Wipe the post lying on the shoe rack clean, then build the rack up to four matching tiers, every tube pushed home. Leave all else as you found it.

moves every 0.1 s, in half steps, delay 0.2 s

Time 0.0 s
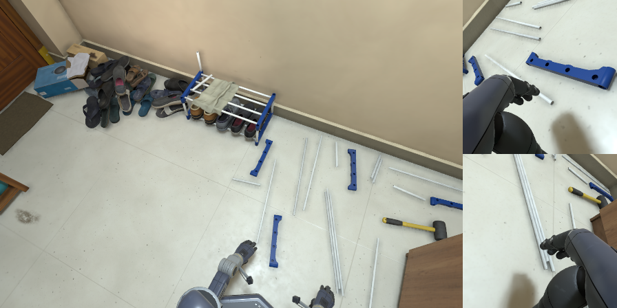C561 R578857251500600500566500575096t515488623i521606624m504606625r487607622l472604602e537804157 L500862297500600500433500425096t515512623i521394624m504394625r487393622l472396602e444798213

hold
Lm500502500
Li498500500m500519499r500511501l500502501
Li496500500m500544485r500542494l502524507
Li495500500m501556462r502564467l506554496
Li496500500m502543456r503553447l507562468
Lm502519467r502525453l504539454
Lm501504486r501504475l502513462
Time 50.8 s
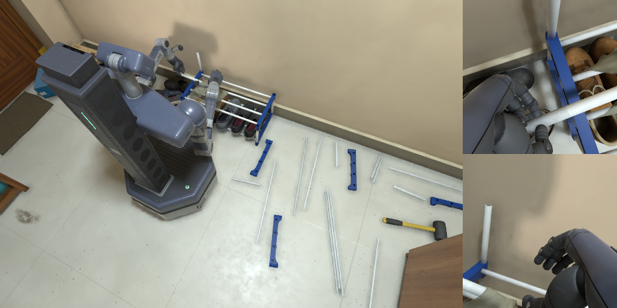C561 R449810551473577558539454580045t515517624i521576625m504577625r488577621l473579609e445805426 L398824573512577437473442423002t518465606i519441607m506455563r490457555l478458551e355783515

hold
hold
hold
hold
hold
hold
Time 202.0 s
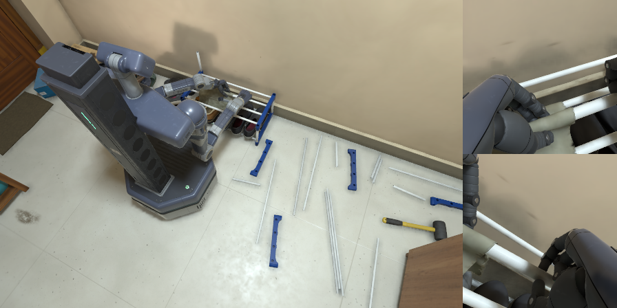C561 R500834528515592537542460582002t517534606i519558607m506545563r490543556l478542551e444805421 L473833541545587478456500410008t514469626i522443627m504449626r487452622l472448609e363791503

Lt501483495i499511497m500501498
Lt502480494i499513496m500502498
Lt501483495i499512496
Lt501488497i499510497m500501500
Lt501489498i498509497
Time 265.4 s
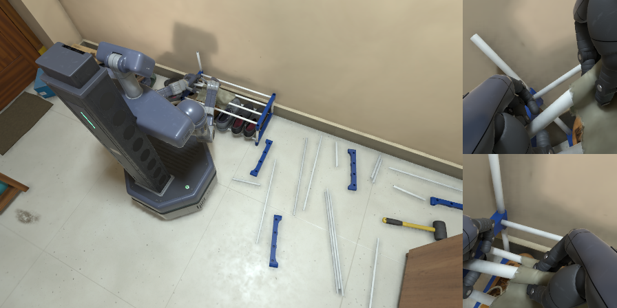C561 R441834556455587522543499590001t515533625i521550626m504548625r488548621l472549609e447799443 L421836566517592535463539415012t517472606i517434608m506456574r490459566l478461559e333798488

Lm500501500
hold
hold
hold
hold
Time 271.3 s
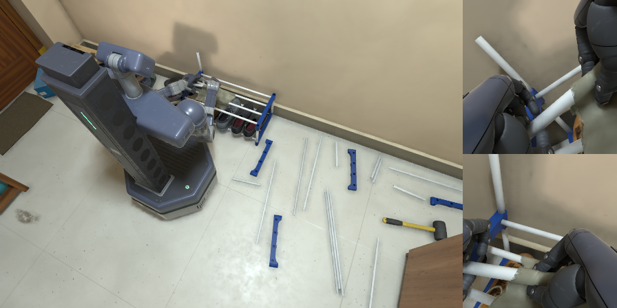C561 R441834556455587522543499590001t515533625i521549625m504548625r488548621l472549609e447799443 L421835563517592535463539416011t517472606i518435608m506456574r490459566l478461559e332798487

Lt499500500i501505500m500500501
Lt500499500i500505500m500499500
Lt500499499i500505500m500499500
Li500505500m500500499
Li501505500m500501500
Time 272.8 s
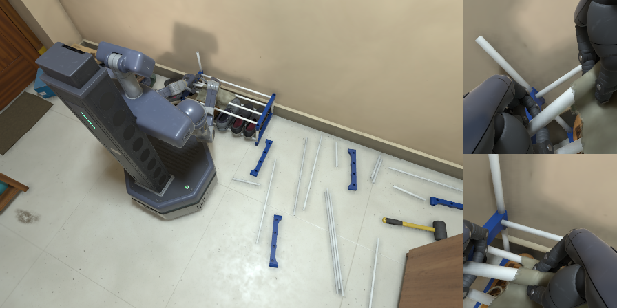C561 R441834556455587522543499590001t514533624i521549625m504548625r488548621l472549609e447799443 L420835563517592535463539415001t519468607i520449605m506455569r490460562l479461556e332798487

Rt501509498m500499500 Lt502478487i503513489m500501500r500499497l500500498
Rt501510497i500496498 Lm500502500l500499498
Rt502511497i499495498m500499499 L502496499r500499498l500499498
Rt502513497i499494498m500498499 Lt502483490i503510491r500499498
Rt502514496i499494497 L500496497t501486492i502509492m500501503l500499500
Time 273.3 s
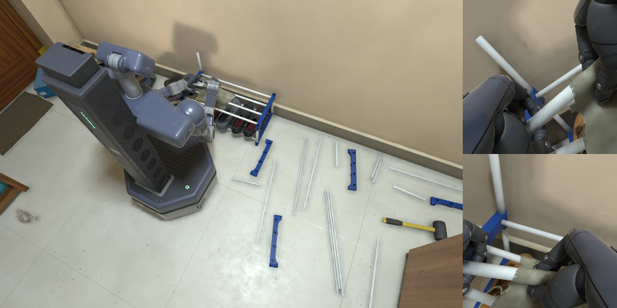C561 R441834556455587522543499590000t514534624i521547625m504548625r488548621l472549609e447799443 L420835563517592535463539415000t518463606i520453607m506453561r490459558l479460553e332798487

Rt502515496i499493497 Li502508493m500502504r500499500
Lt501487492i502508493l500500501
Lt502488493m500502504r500500502
Ri500492497 Li502507494m500501505l501501501
R500498500500500500500 L500498500
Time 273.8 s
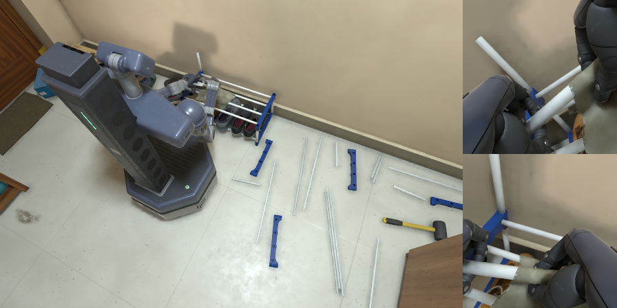C561 R441834556455587522543499590000t514535624i520548625m504548625r488548621l472549609e448799443 L421834563517592535463539415000t518462607i520452607m507455562r490458557l478459552e332798487

hold
Rm500497499 Lt501488492l500500501
Rt501510497i499493497m500498499 Lt501490493i502506494m500500503r500500501
Lt500497496i500497497m500503505r500501503l500500502
Lt500506500i499487500m500503508r500502504l500501504
Rt501509498i499495498 Lt500510500i498483501m500501507r500502504l500501503
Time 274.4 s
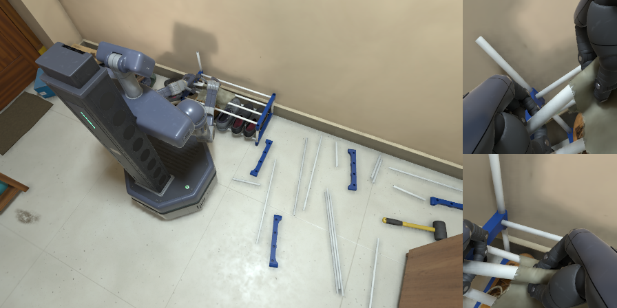C561 R441834556455587522543499590000t515536624i522548625m504548625r488548621l472549609e448799443 L421835563517592535463539415000t518462607i520451608m507455562r490458559l479460554e332798487

Lt499510499m500500507r500502503
Lt499507499m500500505r500500502l500500502
Lt499504499m499500505r500500502
Rt502510497 Lt499502498m499499506
Rt502511497 Lt500498499m500499503r500499501l500500501
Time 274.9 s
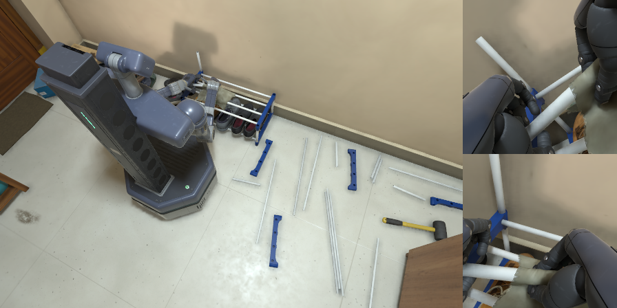C561 R441834556455587522543499590000t514534625i522547625m504547624r488548621l472549609e448799443 L421834563517592534463539415014t518474608i518434608m507457571r491461564l478461557e332798487

Ri498495498 Lm500500501
hold
Lt500498500m500500499
Rt502511497
Ri500494498
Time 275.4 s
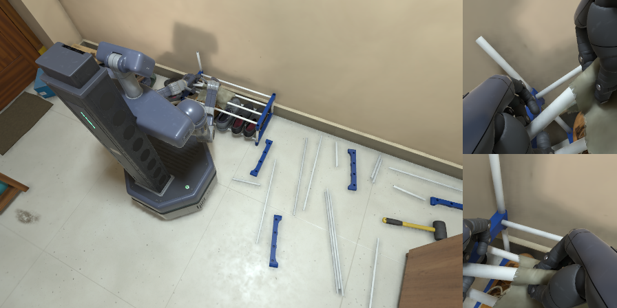C561 R441834556455587522543499590000t514535624i521548625m504547624r488548621l472549609e448799443 L421834563518592534463539415014t517474607i518434608m506456575r491460566l478461559e332798487

Rt502512497
hold
Ri499493497
Rt502512496m500498499 Lt501498499
hold
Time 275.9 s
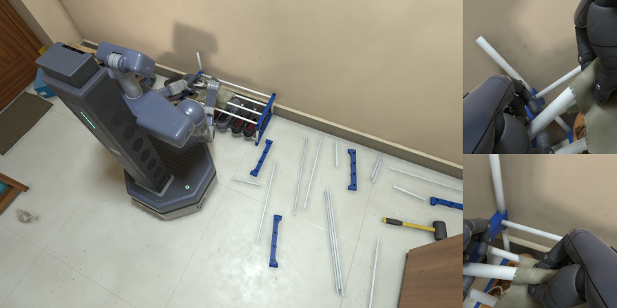C561 R441834556455587522543499590000t514536624i522548625m504547625r488548621l472549609e448799443 L421834563517592534463539415014t517473607i518434608m506456574r491459566l478461559e332798487

Rt502513496i498492497m501497499
Rt502514496 Lt500498499m500501499
hold
hold
Ri500491496
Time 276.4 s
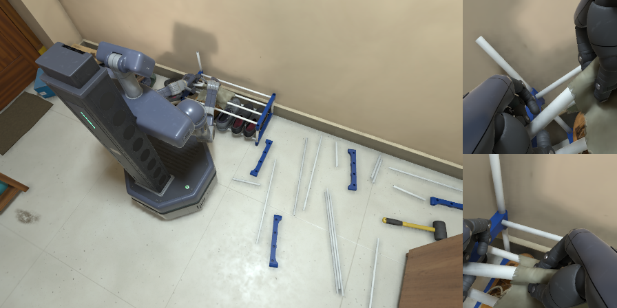C561 R441834556455587522543499590000t514536624i521548625m504548625r488548621l472549609e448799443 L421834563517592534463539415013t518473606i518434608m506456574r491459566l478461559e332798487

hold
Lt499498499
hold
Lm500501500
hold
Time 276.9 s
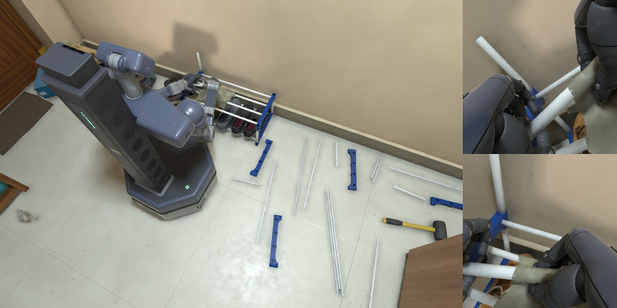C561 R441834556455587522543499590000t515536624i522548625m505548625r488548621l472549609e448799443 L421834563517592534463539415013t518473606i518434608m506457574r491459566l478461559e331798487

Lm500500501
hold
hold
hold
hold
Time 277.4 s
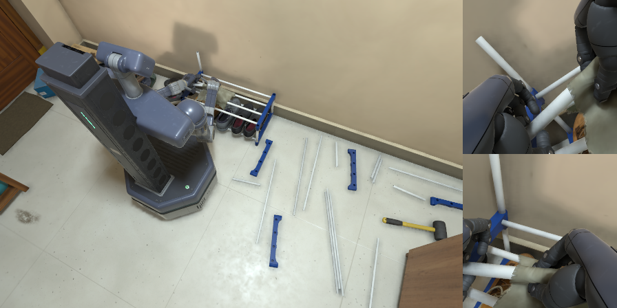C561 R441834556455587522543499590000t515536624i522548625m505548625r488548621l472549609e448799443 L421834563518592534463539415013t517473606i518434608m506456575r491459566l478461559e332798487

hold
Lm500501499
hold
hold
hold
hold
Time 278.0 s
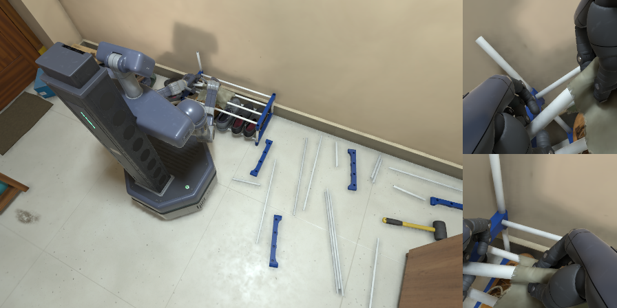C561 R441834556455587522543499590000t515536624i522548625m505548625r488548621l472549609e448799443 L421834563517592534463539415013t517473606i518434608m506456575r491459566l478461559e332798487

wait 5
Lm501501499
Lt500499499
hold
Lt499499499m500501499
hold
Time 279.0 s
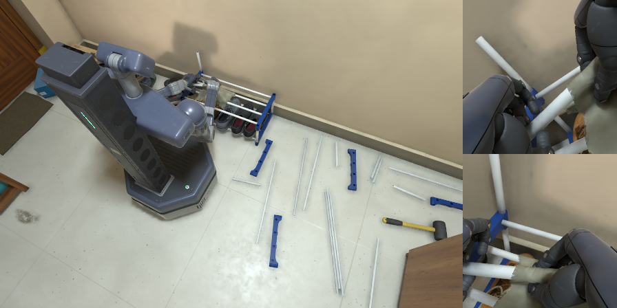C561 R441834556455587522543499590000t515536624i522548625m505548625r488548621l472549609e448799443 L421834563517592534463539415013t518473606i518434608m507457574r491459566l478461559e332798487

hold
hold
hold
Lm499500500
hold
hold
